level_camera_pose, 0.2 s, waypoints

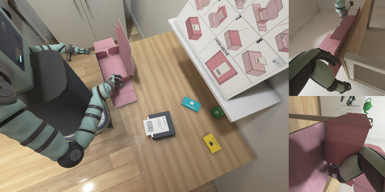R -127 745 409, 68 68 27, -37 0 93, 0, tips 13 26 103, 17 36 103, 3 38 103. L -402 822 685, 88 44 17, -47 76 46, 56, tips 13 -5 104, 17 -73 105, 4 -74 105. Base. Camera 1506, 1 92 39, 100 -1 0
R468686352568568527463500593000t500500500i500500500m500500500 L399705421588544517453576546056t500500500i500500500m500500500 B500500500

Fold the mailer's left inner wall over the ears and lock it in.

R469687352569567527463500593000t503521492i499488494m501496498 L402708423588543519453576546056
